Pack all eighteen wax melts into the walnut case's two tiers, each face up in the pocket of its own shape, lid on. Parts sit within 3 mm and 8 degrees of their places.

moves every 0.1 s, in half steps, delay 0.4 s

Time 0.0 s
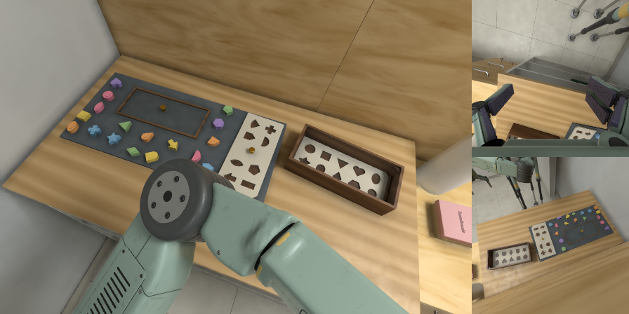C560 R553609218500600500400500508120e490573277

hold
R493500507
R484502518500498500500
R467504535500492500500
R448506556500488500500
R433508574500484500500
R421510585500478500500
R417510590500474503500
R415510594500470503500e371506531
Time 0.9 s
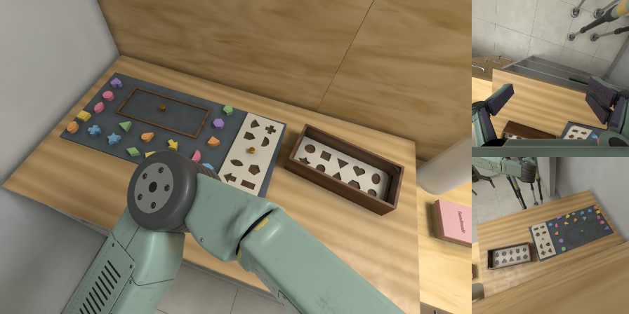C560 R547610223500600500400500504120e485574280

R417510592501468501500e361492515
R415510591501464501500e364502507
R414508592499462501500e371516500
R414510592499460501500e367500481
R414510592501460501500e373494470
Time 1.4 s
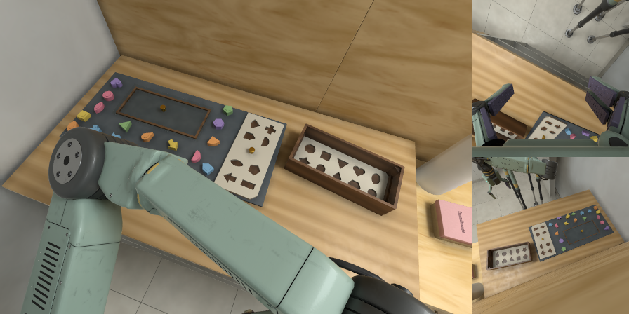C560 R526612246501600500402500481120e456578292

R415508591501460501500e391508469
R415510594500458503500e394494455
R414512595500456503500e402486448
R415508591501458501500e416500454
R415508594503460500500e433514462
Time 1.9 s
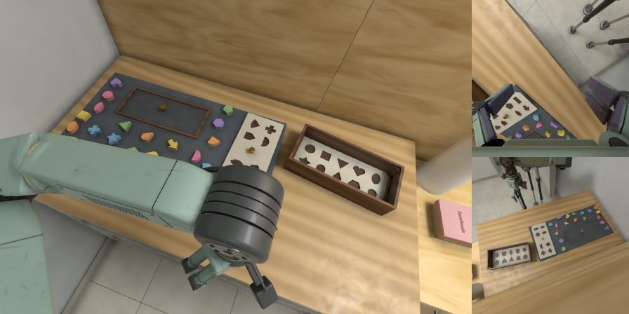C560 R502615270501600500415501447120e419579289

R415510594501460501500
R417510592501462501500
R417510592501464501500e459490461
R417510592501466501500e468478461
R417510592501468501500e478490474
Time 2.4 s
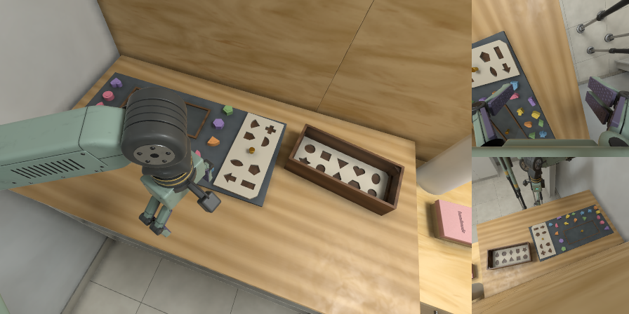C560 R478618295500600500441500419120e395580276

R417510592503472500500
R423510587503478500500
R431508578501482501500
R448506562501486501500
R466504542501492501500
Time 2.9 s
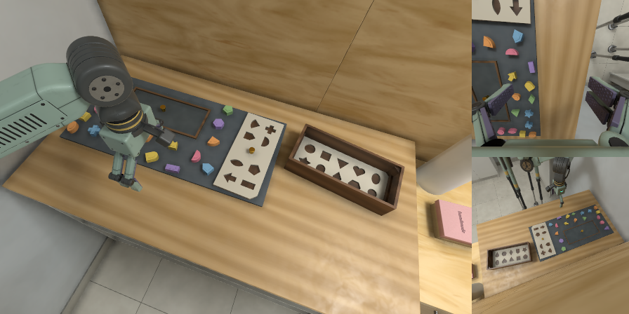C560 R455620320500600499470499404120e385580268

R480502525
R489502514501498501500
R494502508
hold
hold
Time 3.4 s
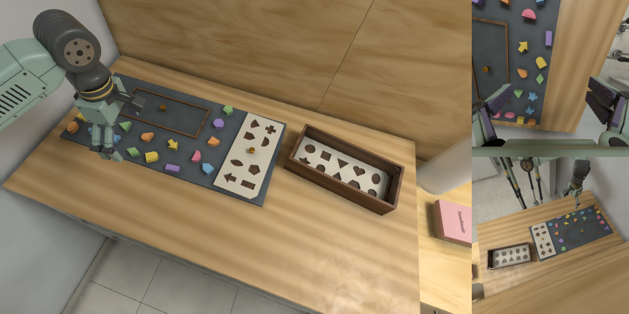C560 R439622336501600499483499401120e384582268

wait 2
B501501499
B507505493
B519512483
B532520471
B542526462
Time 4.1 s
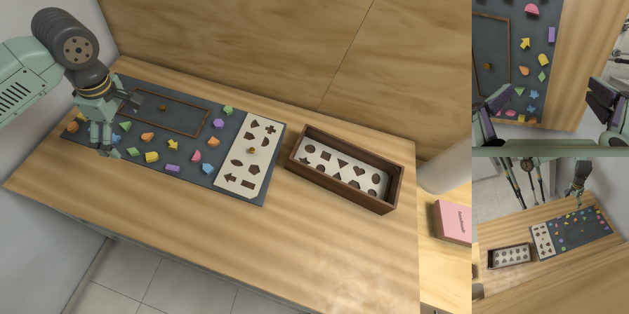C560 R438622337500600500484500401120e384582268

R500502503500500500500 B548529456
B551531453
B550530455
R500502500 B545527459
B538523465
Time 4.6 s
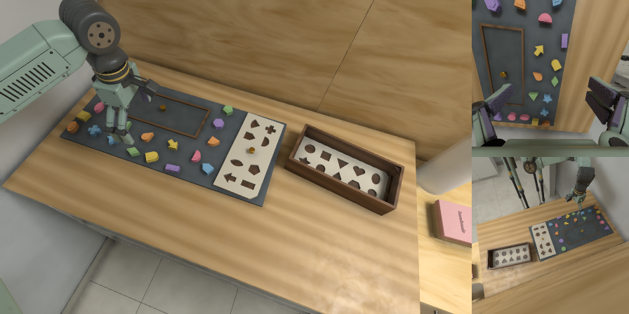C560 R446622349500600500476500403120e387582285

B526516475
B514509487
hold
hold
hold
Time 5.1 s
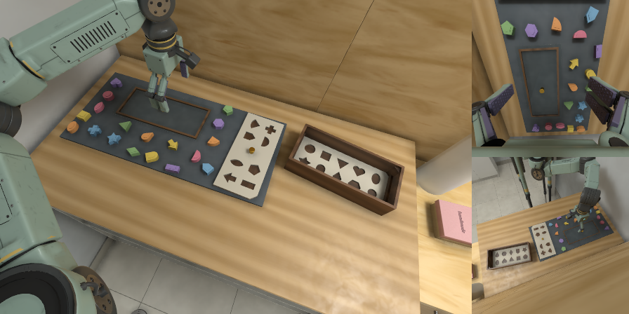C560 R466623374500600500461500408120e397582319

hold
hold
hold
R487504504500498500500
R473510510500492500460
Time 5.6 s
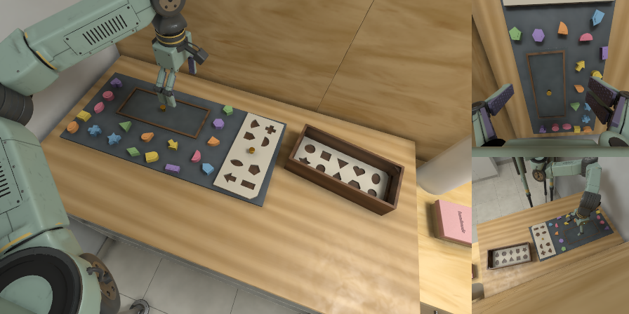C560 R469622376500600500459500409120e399582323

R449518519500484500460
R430522526500474500460
R412528533500460500460
R401534538500448500460
R392536541500438500460
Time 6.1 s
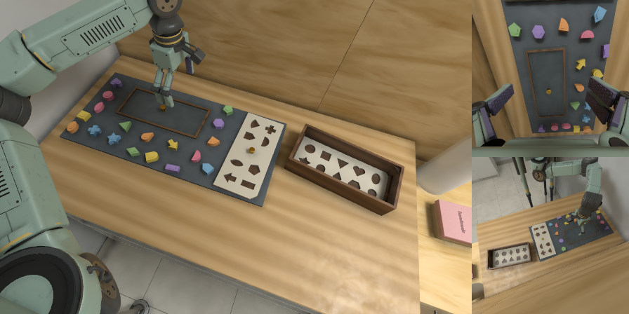C560 R466623377500600500461500408120e397583323

R392536541500434500460
R392536541500432500460
R395536538501432501464
R395534538501436501500
R398534538501444501500
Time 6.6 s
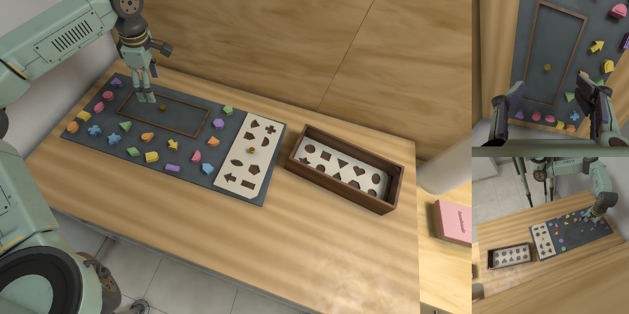C560 R442631386500600500501500400084e386587317

R412530533501458501500
R428524529501470501500
R450516521501482501500
R469510511500492500500
R483506505500496500500
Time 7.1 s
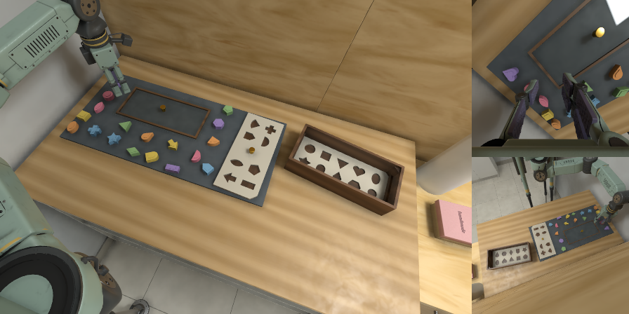C560 R413641396500600500558499418040e380591312

R490504504
hold
hold
hold
hold
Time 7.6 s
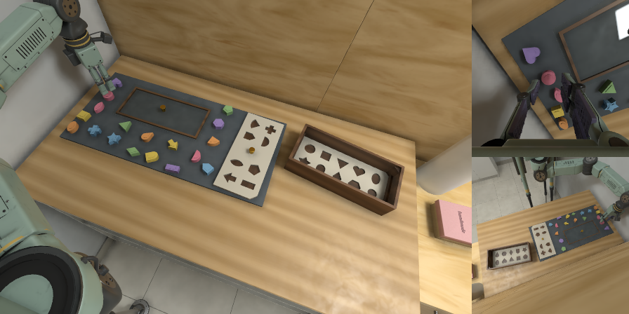C560 R400645400501600499571499429039e380593313

hold
R499510501
R497520500
R499526499
R500526500
R500526500
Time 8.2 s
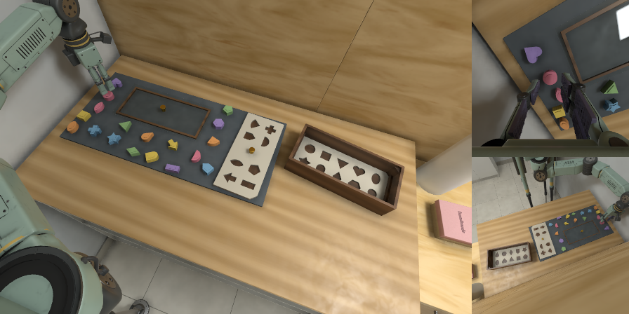C560 R399645401500600500571500429039e380594313

R500524500
R500518500
R500512500501500501500
R500506500
hold
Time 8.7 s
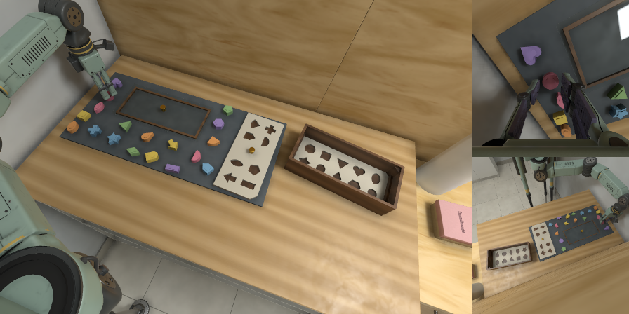C560 R399652401500600500571500429039e379597313

hold
R500500500500500500461
hold
R500502500
hold
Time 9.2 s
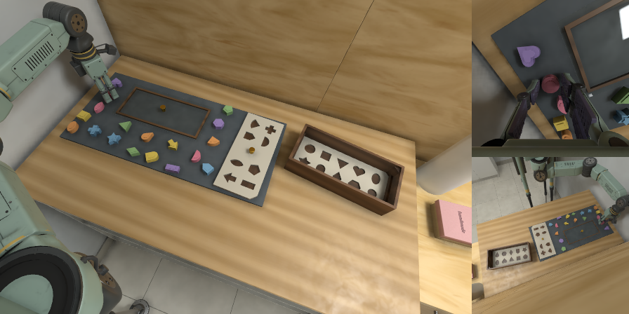C560 R399655401500600500571500429039e379598313

hold
hold
hold
hold
R500488500
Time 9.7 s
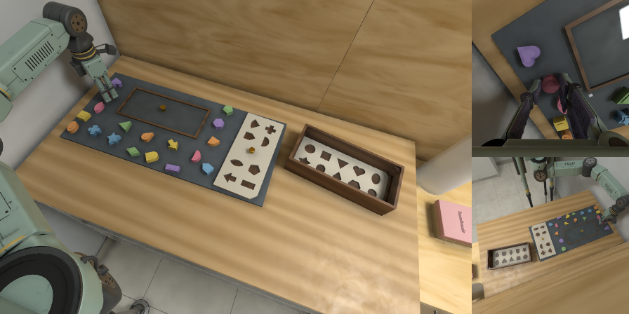C560 R399655401500600500571500429032e379598313

R503472500
R516454496
R533444490
R565454481500502500500
R594472473499504499500
R609484469499506499500
R614488467499506499500
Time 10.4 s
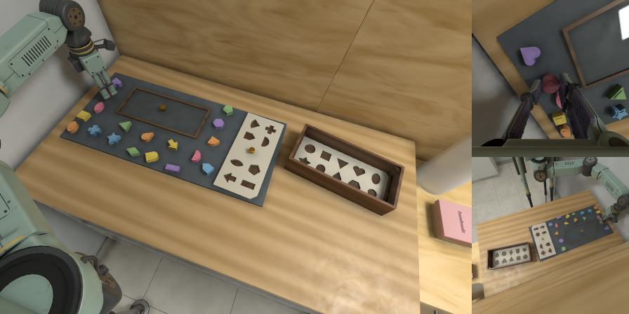C560 R400649400500600500571500429031e379595313

R618492466500508500500
R615494466500508500500
R615494466499508499500
R615492466499510499500
R615492466499510499500
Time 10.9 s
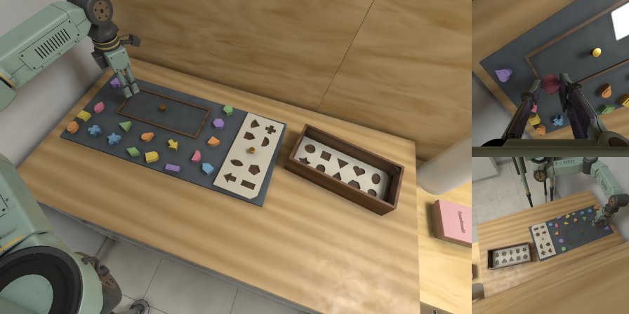C560 R425641394500600500568500427031e383590314

R619492465499510499500
R618494466500510500500
R614494467500510500500
R618494466500510497500
R618492466500510497500e575502531
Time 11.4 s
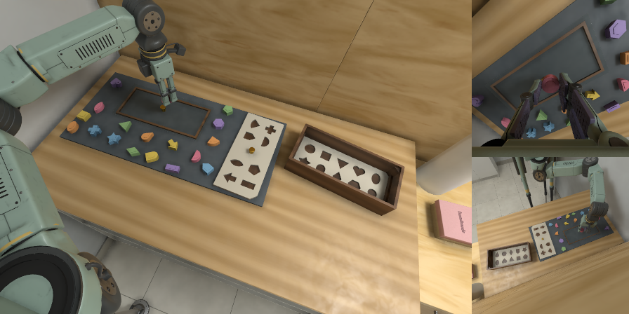C560 R457639385500600500561500421031e393587322

R616492465500510500500
R615494466500510500500
R614494467501510499500
R615494466501510499500
R618492466500510500500
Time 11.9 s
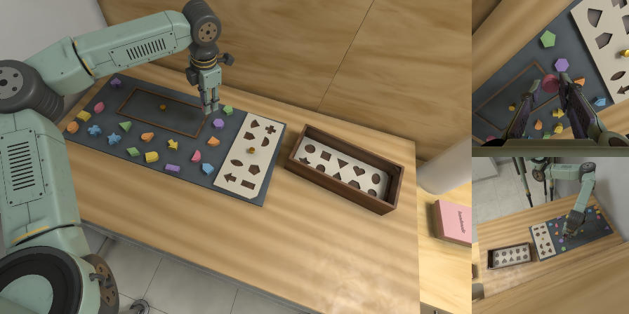C560 R489637376500600500554500416031e411585331

R615494466500508500500
R615494466501508499500
R615494466501508499500
R618494466501508499500
R614496467501506499500
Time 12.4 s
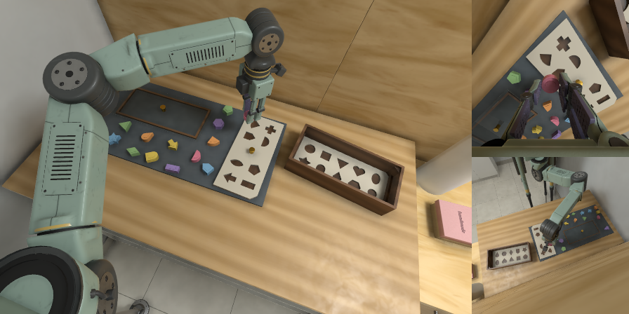C560 R521636368499600500546500411031e437584336

R602500470500504497500
R587504474501504499500
R560508484
R538510491
R520510497
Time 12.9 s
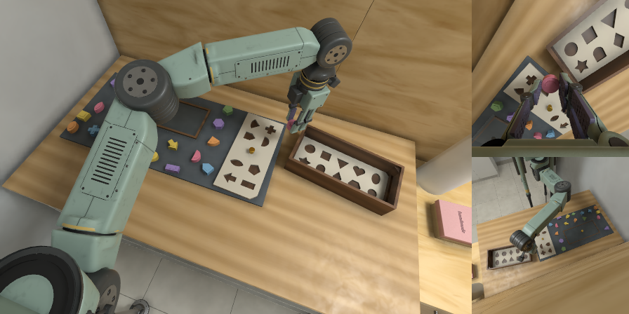C560 R552634359499600500540500408031e467585332

R510508499
R503506500
R500502500
R500500500
hold
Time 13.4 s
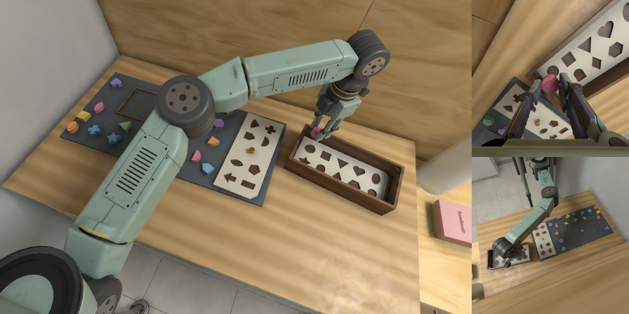C560 R567636355499600500538500407031e483587327

hold
R500504497
R499510496
R497520494
R500530494
R500536497499500499500
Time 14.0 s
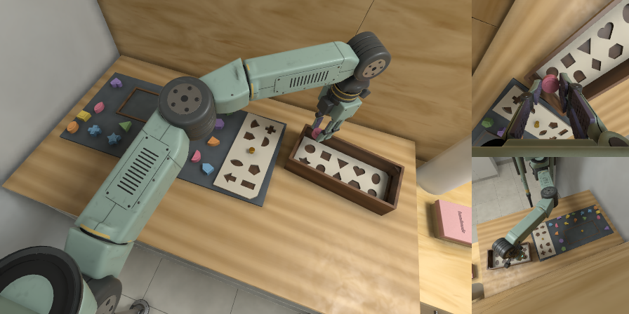C560 R568637355500600500538500407031e483587327

R499538499
R500536500
R500532500
R500524500
R500520500
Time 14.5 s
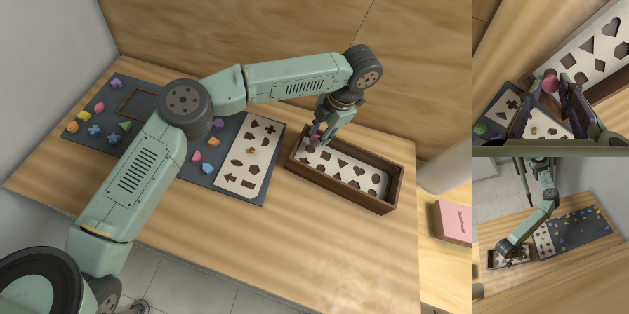C560 R567644354500600500538500407031e481590328

R500516500
R500512500
hold
hold
hold
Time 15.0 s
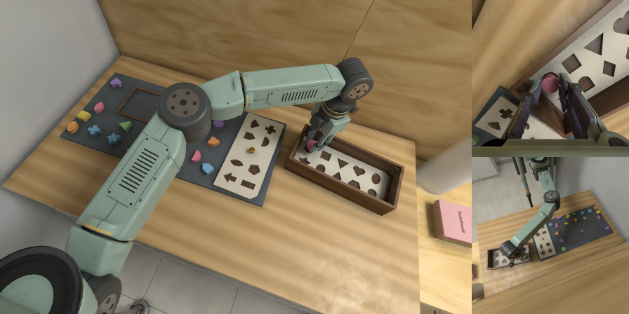C560 R568651353500600500538500407031e481594330

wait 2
R500502500
R500504500503500500500
R500508500
R500510500
R500510500
R500508500
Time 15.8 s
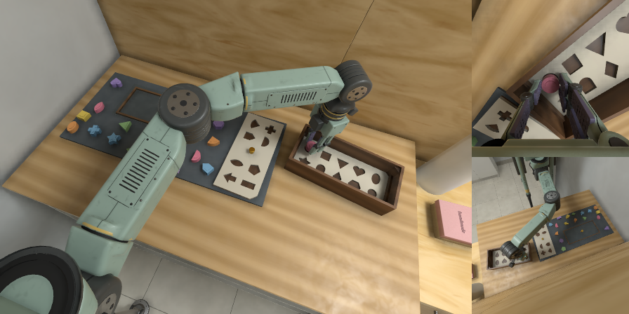C560 R568652354500600500538500407031e480595330

R500504500
hold
hold
R500500500500500500510
R500500500500500500506
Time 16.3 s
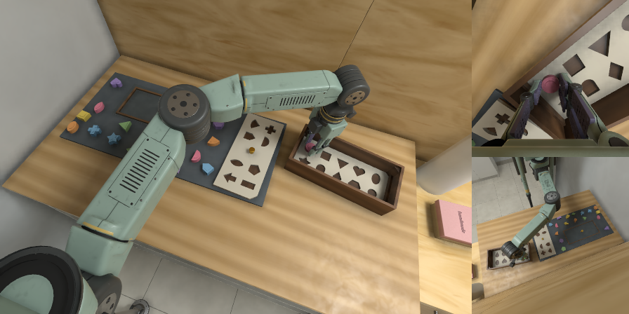C560 R568655353500600501538501407031e480595330

hold
hold
hold
hold
R500484500
R500466500
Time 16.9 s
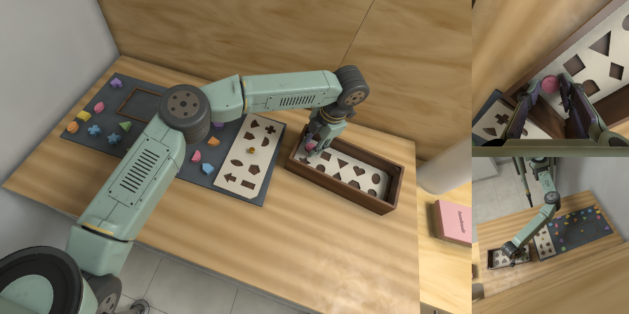C560 R568655354500600501538501407038e480596330

R500438500
R494422503
R467430512500502500500
R436454526500502500503
R405480540499502501500
R388494545499504501500
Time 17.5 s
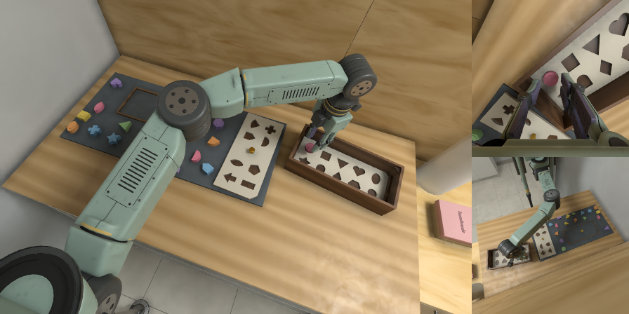C560 R567645354500600501538501407038e480592329

R383502547
R382506548499504501500
R383508550499506501500
R381510550499506501500
R383508547499504501500
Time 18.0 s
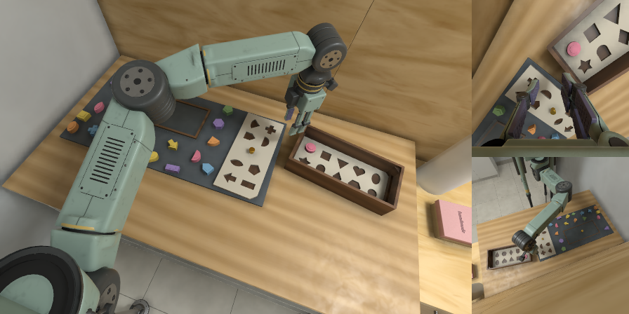C560 R545637362500600501535501406041e462586334

R382508548499504501500
R383506547500506500500
R383506547500506500500
R383508547499506501500
R381508550499506501500
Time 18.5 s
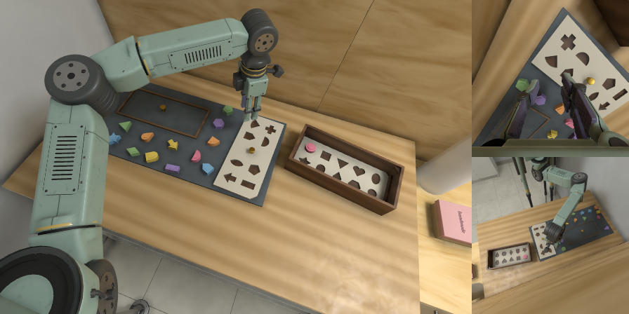C560 R513639375500600501531501405041e434586336

R385508548499506501500
R381508550500506503500
R383508547501506501500
R383506547500506500500
R379506548500506500500
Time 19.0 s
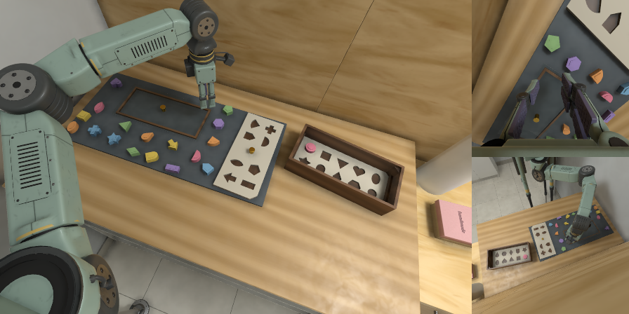C560 R480641387501600500526500403041e411588331

R383508547500506500500
R385508548500504503500
R385506548500504503500
R379508548501504501500
R383510547501504501500
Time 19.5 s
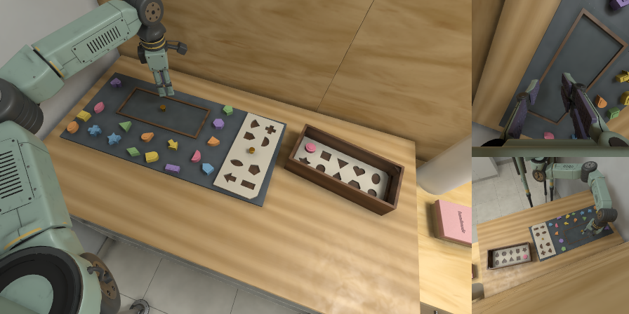C560 R448643399501600500520500402041e397591326

R395514544501504501500
R413516537
R435516528
R457514519
R480514511
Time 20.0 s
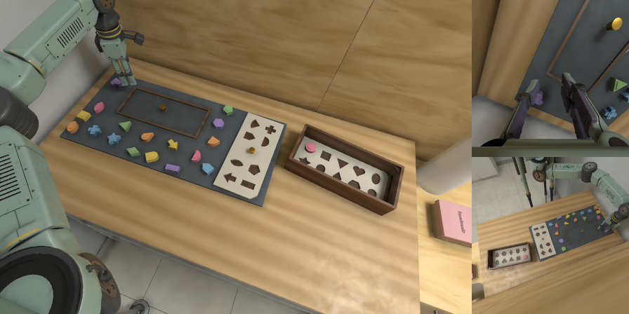C560 R416645411500600500516499401041e394594324

R491512506
hold
hold
hold
hold
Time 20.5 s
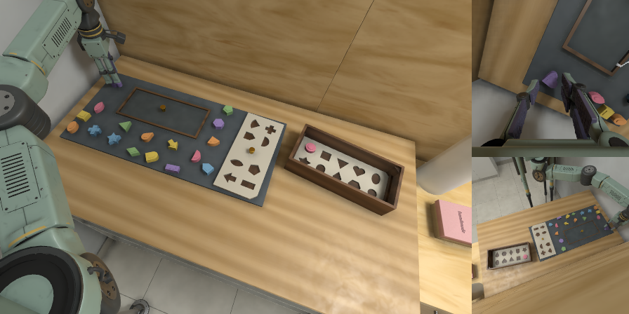C560 R402649416500600500515500401041e397597327

hold
R500508500
R500516500
R500520500
R501518501
R500514500
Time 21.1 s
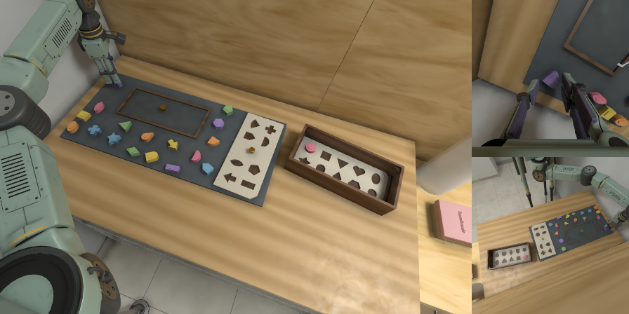C560 R402649417500600500515500401041e397597327

R500510500
R500506500
hold
R500500500500502500460
R500502500
